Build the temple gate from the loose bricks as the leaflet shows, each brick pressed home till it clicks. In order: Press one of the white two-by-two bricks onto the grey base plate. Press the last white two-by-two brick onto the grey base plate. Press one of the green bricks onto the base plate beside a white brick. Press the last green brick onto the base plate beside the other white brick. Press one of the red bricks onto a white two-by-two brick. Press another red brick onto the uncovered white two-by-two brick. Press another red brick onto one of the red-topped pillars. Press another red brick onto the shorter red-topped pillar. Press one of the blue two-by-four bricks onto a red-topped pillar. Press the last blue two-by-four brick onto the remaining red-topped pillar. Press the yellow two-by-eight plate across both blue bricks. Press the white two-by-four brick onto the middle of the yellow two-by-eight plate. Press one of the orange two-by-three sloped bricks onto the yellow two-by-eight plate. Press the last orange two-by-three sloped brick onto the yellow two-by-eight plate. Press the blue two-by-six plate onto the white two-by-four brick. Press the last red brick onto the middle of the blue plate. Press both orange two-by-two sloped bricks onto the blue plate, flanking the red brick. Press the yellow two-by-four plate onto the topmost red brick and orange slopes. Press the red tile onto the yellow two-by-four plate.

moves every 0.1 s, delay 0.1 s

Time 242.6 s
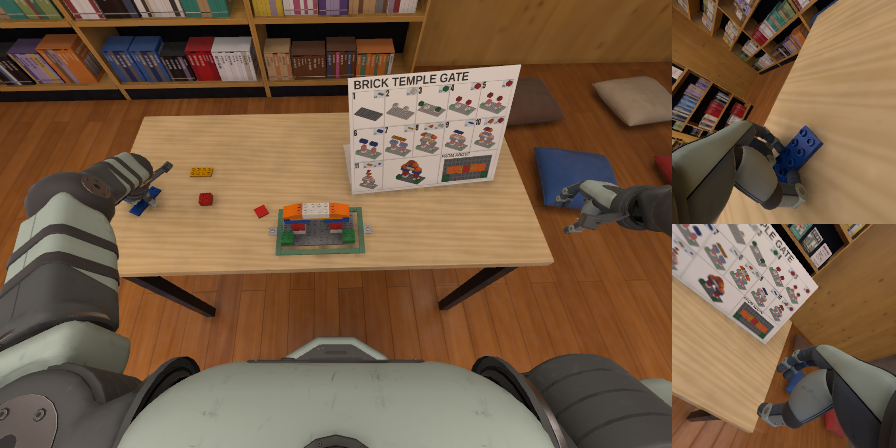C562 R611614319500600500517500599044t513511604i520567605m505568605r492534555e628573235 L367669362500600501592500461017t514482591i514442591m505463557r491466551e412578302 E500562

hold
hold
Lm500499498r500499498
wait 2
L500498499
L500495499r500499499
L500492499
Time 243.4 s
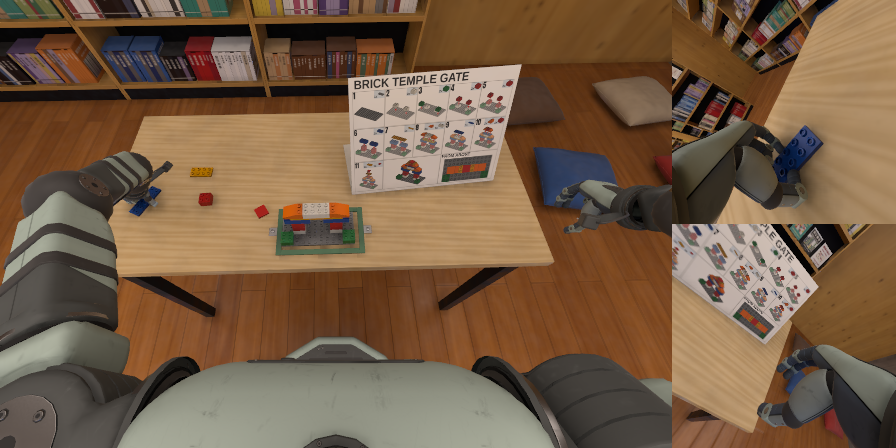C562 R611614319500600500517500599044t513511604i520567605m505568605r492534555e628573235 L367668362500600500592500461017t514482591i514442592m505462553r491465548e411577302 E500562

L503489498
L514483496500501500500
L526478494500503500500
L537479493500507500500
L545483491500510499500
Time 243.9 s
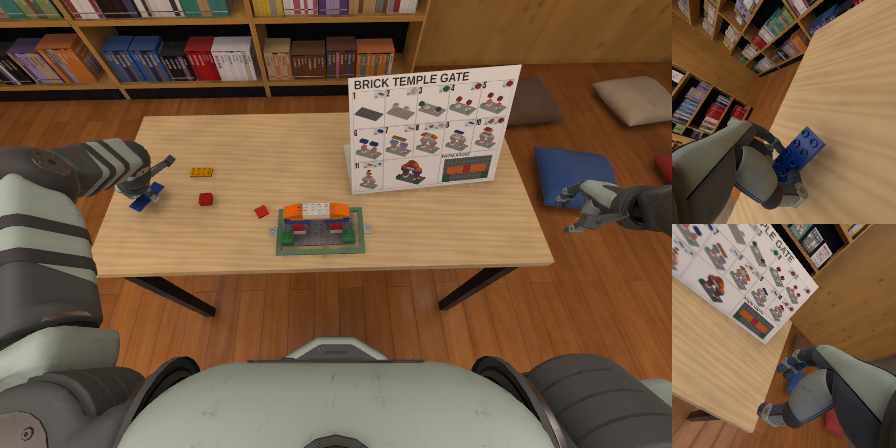C562 R611614319500600500517500599044t513511604i520567605m505568605r492534555e628573235 L375660361500600501591500458017t515482591i514442591m505462553r491464547e409566301 E500562

L549486490500512498500
L550487490500514498500
L549488490500514498500
L549488490500514497500
L550488490500514497500t499496498
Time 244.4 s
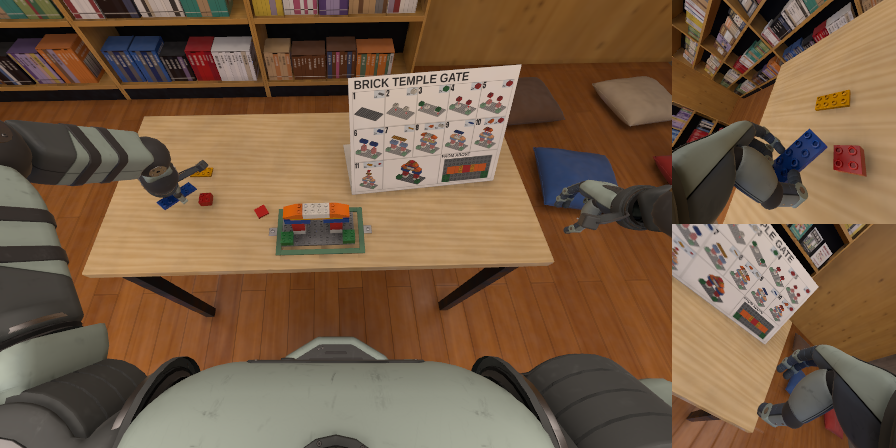C562 R611614319500600500517500599044t513511604i520567605m505568605r492534555e628573235 L401652356503600501578498437017t515482591i514442592m505462553r491464547e408550300 E500562

L550488491500514498500e507485500
L550488491500514498500e508487501
L549488491500514498500
L549487490499514498500
L549487490499514498500
